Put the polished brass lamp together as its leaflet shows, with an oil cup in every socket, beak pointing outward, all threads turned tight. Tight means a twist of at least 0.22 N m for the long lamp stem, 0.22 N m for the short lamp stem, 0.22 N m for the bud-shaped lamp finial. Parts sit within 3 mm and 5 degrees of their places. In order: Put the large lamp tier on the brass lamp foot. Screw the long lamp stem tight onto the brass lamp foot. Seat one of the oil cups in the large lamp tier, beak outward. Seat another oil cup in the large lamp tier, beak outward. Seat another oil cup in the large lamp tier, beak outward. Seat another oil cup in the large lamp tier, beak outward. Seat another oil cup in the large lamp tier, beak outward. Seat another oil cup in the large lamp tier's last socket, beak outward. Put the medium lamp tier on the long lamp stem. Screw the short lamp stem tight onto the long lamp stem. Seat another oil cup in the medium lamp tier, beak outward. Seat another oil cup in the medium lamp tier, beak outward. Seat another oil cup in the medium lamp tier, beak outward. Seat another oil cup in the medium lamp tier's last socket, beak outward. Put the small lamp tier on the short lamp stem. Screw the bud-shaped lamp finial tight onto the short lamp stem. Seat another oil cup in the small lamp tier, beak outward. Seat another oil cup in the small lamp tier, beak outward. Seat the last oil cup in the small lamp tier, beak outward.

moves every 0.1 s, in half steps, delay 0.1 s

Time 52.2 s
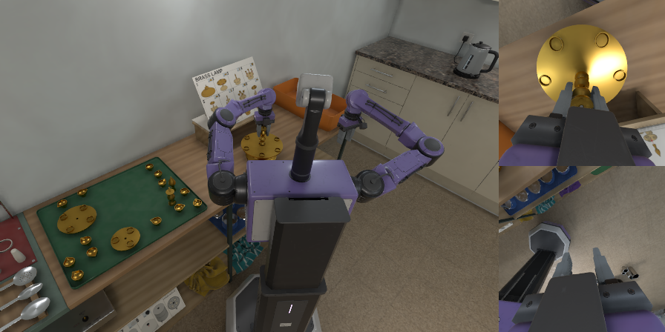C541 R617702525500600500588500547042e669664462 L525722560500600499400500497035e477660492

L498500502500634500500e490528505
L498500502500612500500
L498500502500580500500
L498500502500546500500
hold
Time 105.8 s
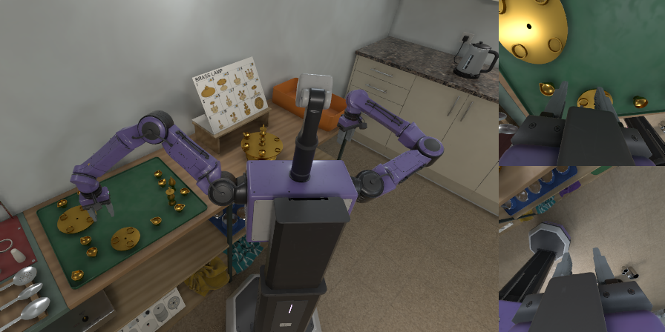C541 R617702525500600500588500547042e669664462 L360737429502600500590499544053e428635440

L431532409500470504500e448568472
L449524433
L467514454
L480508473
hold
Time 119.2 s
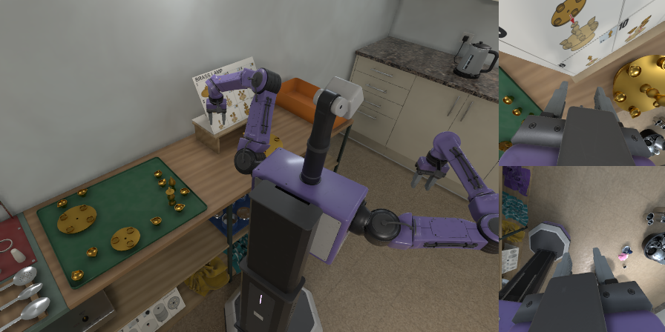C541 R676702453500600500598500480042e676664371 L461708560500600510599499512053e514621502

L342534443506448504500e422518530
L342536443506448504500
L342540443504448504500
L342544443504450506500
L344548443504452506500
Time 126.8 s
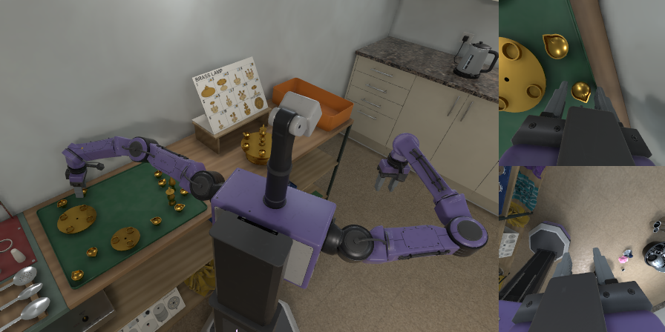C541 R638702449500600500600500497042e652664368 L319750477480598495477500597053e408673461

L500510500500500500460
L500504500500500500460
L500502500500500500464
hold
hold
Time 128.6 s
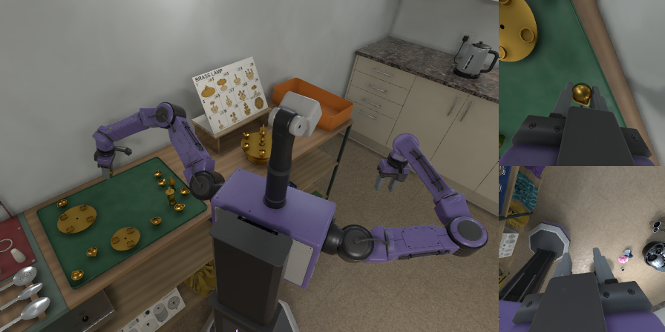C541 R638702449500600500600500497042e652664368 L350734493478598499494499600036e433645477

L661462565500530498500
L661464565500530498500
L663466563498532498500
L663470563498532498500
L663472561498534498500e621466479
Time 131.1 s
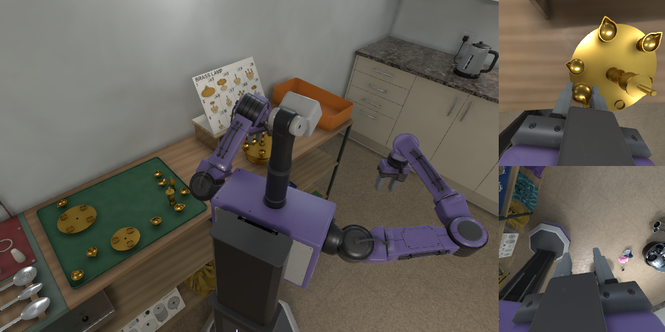C541 R638702449500600500600500497042e652664368 L519722545490598518588501547036e506628464

L646524522502520498500e531558538
L622522517502516498500e524554534
L589518512e518542527
L561512508e510532521
L532506506e503518514
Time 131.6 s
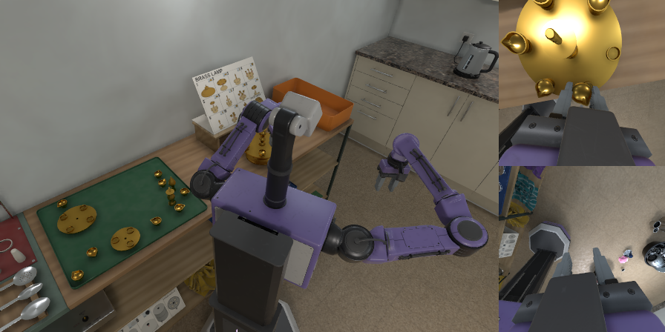C541 R638702449500600500600500497042e652663368 L543727548492598519593500538036e511638470

L516502503
hold
hold
hold
L500512500
L500524502500500502500
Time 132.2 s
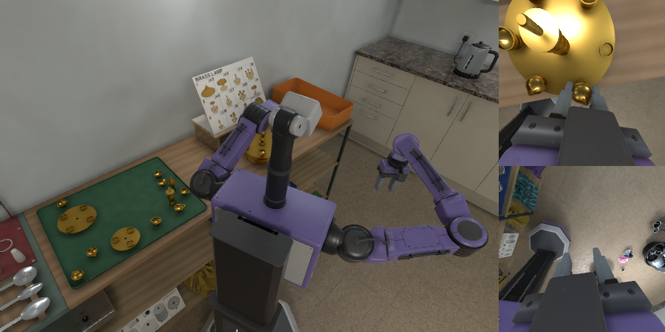C541 R638702449500600500600500497042e652664368 L545727548493598519593500537036e511639471

L500532502
L500532502
L500524500
L500518498
L500510498
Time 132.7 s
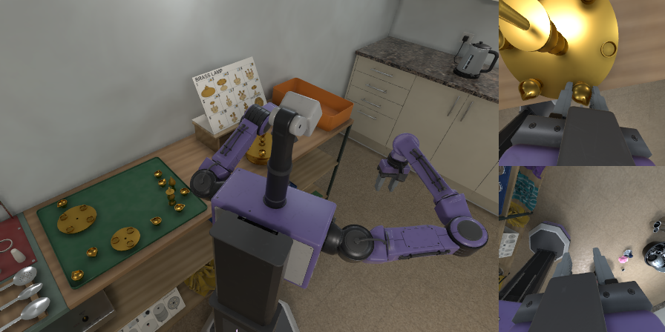C541 R638702449500600500600500497042e652664368 L545733549492598519593500537036e512642472

L500506500
hold
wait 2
L500498500500500500510
L500496500
L500494500
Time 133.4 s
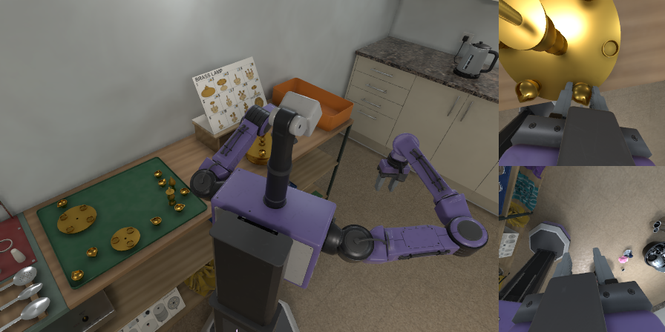C541 R638702449500600500600500497042e652664368 L545734549492598519593501537036e512643473

L500490500
L500478500
L498466498502500498511
L486454497
L465452492500496498504
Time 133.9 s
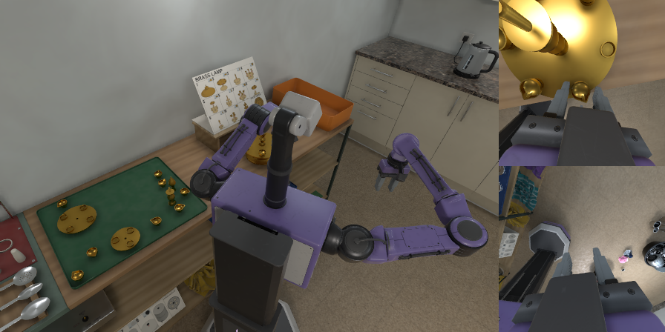C541 R638702449500600500600500497042e652664368 L545729549492598520593500537047e511640471

L429454487500490500500
L394462481500484500500
L364470476500478500500
L348478473498474500500
L337486469498472500500
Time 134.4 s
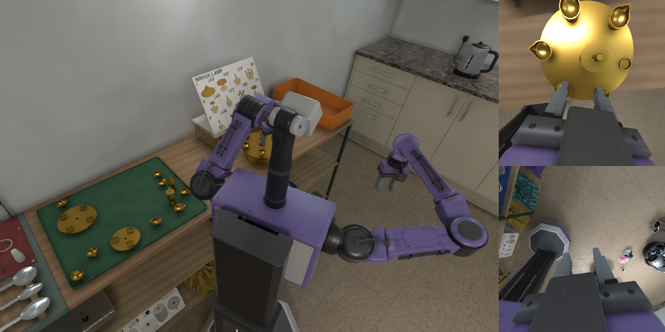C541 R638702449500600500600500497042e652664368 L524721545491598519588499547051e503628466

L333492468498470500503
L333496468498468502500
L333500468498466502500
L333502468498464502500
L331506470500464500500
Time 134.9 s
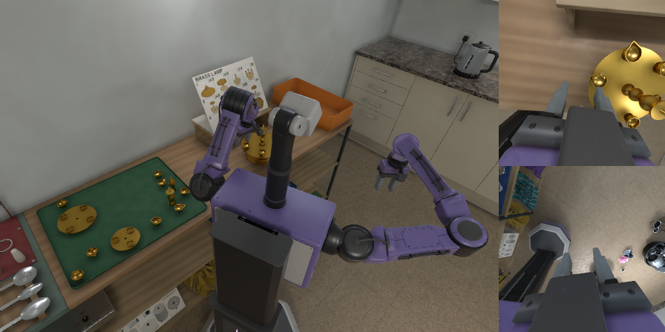C541 R638702449500600500600500497042e652664368 L491720539487598516576499565051e491619461

L331508470500464500500
L331512470500464500500
L333514468500464502500
L335518468498462502500
L335520468498462502500
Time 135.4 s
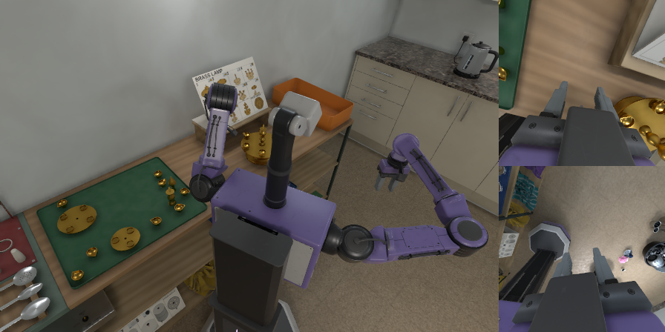C541 R638702449500600500600500497042e652664368 L458723533484598513557499582054e479616461

L335524470498462502500
L335526470500464502500
L335530470500466502500
L335532470500466502500e418524526
L335534470500466502500
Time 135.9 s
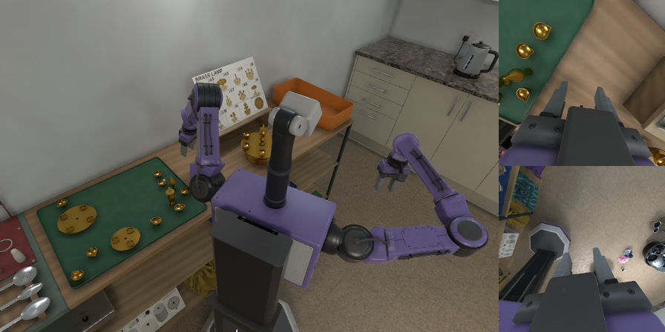C541 R638702449500600500600500497042e652664368 L426728526481598508535500594054e465619466

L337538469500468502500
L337542469500470502500
L342544471500472502500
L348544473500474502500
L364540476500478502500
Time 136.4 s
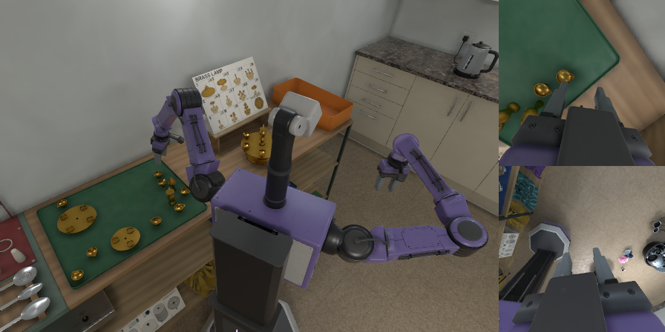C541 R638702449500600500600500497042e652664368 L394736520480598503515500599054e447627471

L382534478500482502500
L411526484
L437518490
L464510497
L484504499
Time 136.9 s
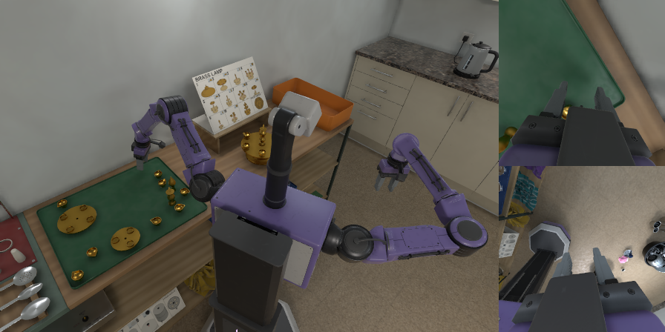C541 R638702449500600500600500497042e652664368 L376742517480598501507500600054e436635472

hold
hold
B499500500
B492500502
B479500506
B464500510
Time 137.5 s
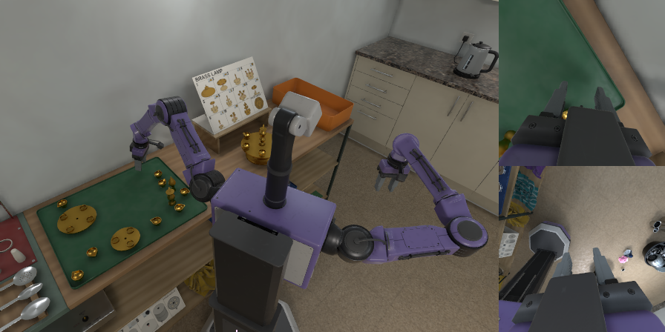C541 R637702448499600499600501497042e651664365 L375742515479598501507500600054e434636469

B451499514
B442499517
B438499517
B440499515
B445499515
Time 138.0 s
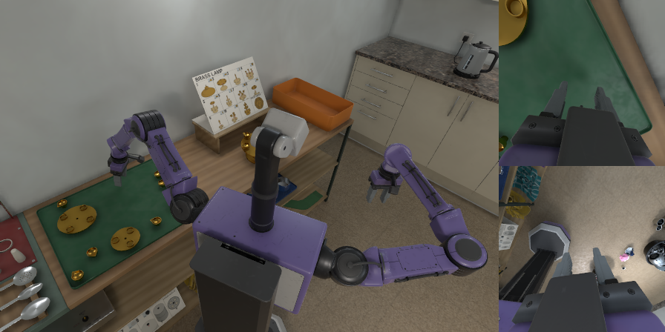C541 R623702431500600500600500502042e642664351 L358742486479598501502500600054e421636445

B455499513
B467500508
B483500504
B501500507
B520500522
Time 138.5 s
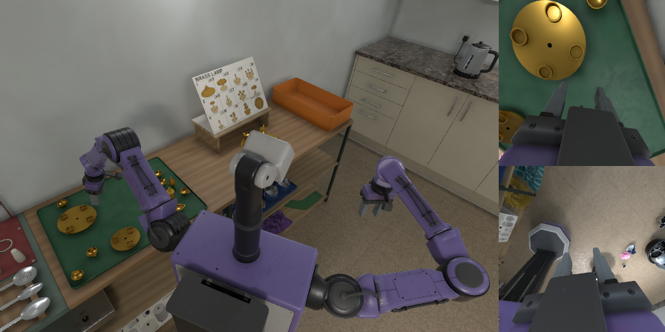C541 R612701415500600500600500506042e634664337 L345742461479598500498499600054e410636423

L500502506 B536501540
R499504510 L498504504 B548502555
R497502508 L496506500 B555503563
B555503562
R498500502 B547502554
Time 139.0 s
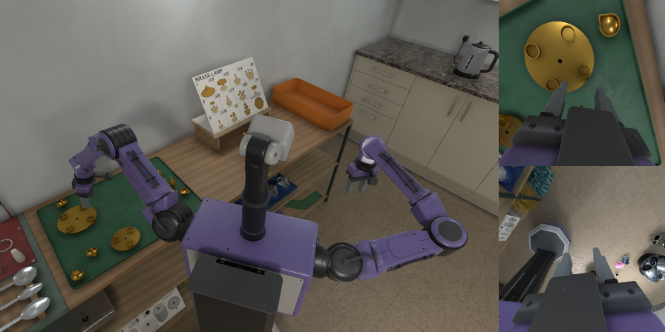C541 R604702455500600500597500522042e638663386 L333742454479598496482500598054e402636427

L500498498 B534501538
R501496492 B518500520
hold
R503496488 L502496496
hold
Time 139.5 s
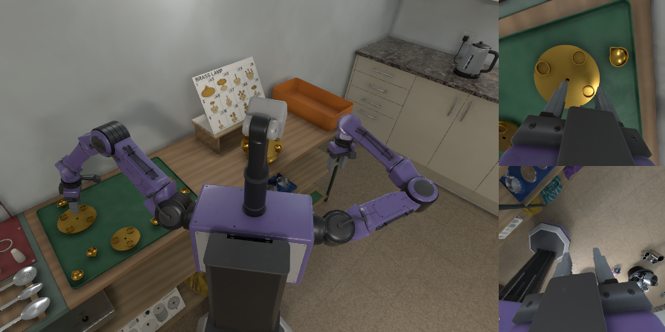C541 R597702476500600499595500532042e638663405 L327742450480598494472500596054e399636429

hold
hold
R500500502
hold
hold
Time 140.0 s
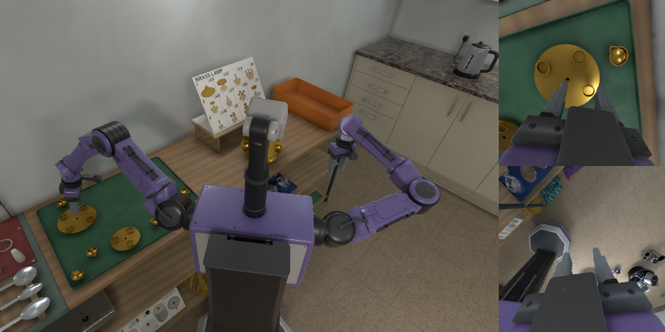C541 R597702475500600499595500531042e638664404 L327742450480598494473500596054e399636429

hold
L500500502
hold
hold
L482496507
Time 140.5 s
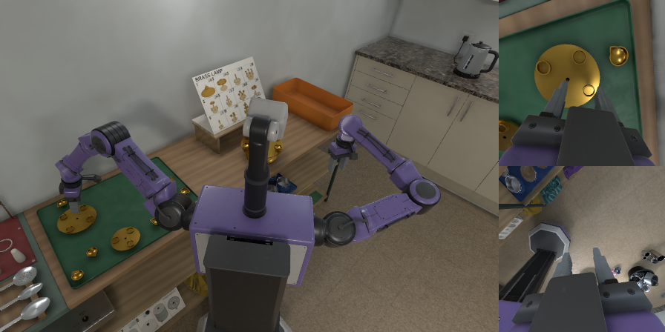C541 R597702475500600499595500531042e638664404 L327742450480598494473500596054e399636429

L463492517
L436492529
L414494538
L407500541
L411504540
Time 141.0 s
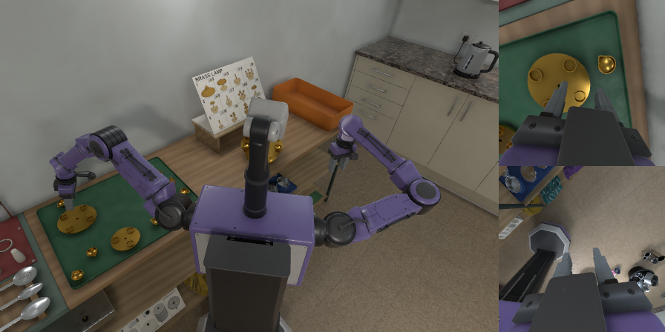C541 R597702475500600500595500531042e638664404 L319741454480598494473500596054e395642429

L428506531
L446506524
L467504512
hold
hold
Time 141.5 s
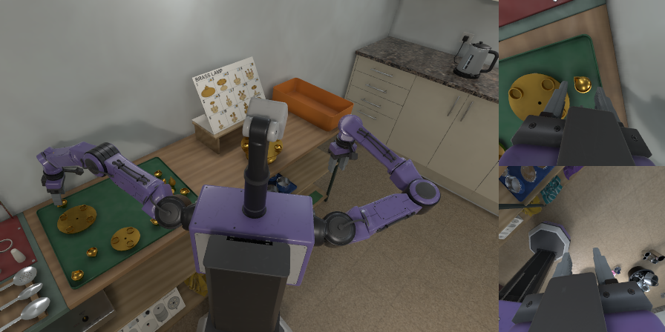C541 R597702475500600500595500531042e638664404 L305742460480598494473500596054e387659429

hold
hold
L498510502500472500500
L496522502500448500500
L494536502500438500500
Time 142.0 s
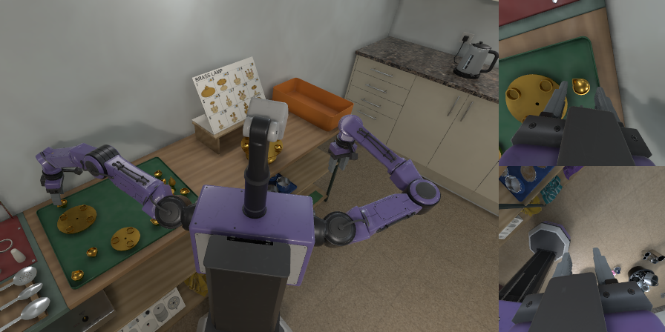C541 R597702475500600500595500531042e638664404 L304743460481598492462500593054e386662430

L494546502500448500500
L496544500500468500500
L498536498
L500524498
L500512500500498502460
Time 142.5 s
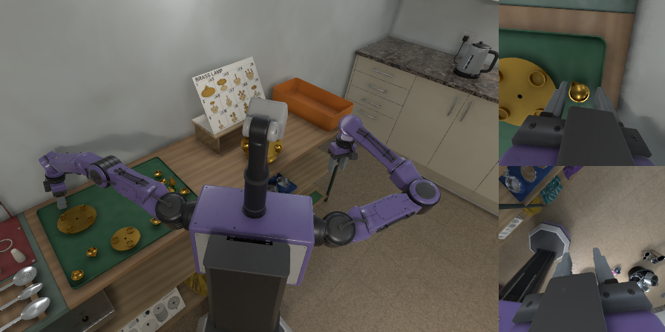C541 R597702475500600500595500531042e638664404 L304751461483598488442500581054e385673432

L500506500500500502460
L500502500500500500460
L500502500500500500490
L500502500500500500490
L500502500500500500490
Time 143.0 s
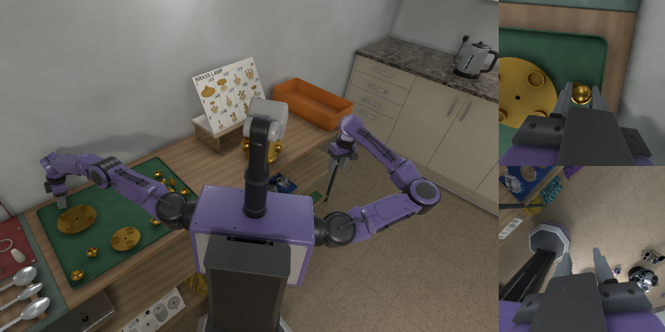C541 R597702475500600500595500531042e638664404 L304751461483598488441500581036e385674432

hold
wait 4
L500484502
L504464506502502500500
L520444525502512500500
L539434545500526500500
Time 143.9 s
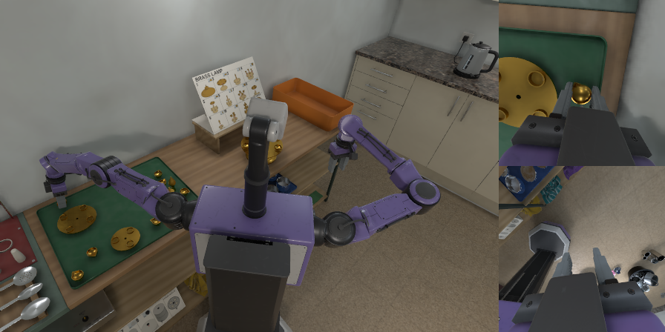C541 R597702475500600499595500531042e638664404 L304750461483598488442500581036e385672432

L567430573500546500500
L587428596498564500500
L606428609500580500500
L616432612500590500500
L622436608500598500500
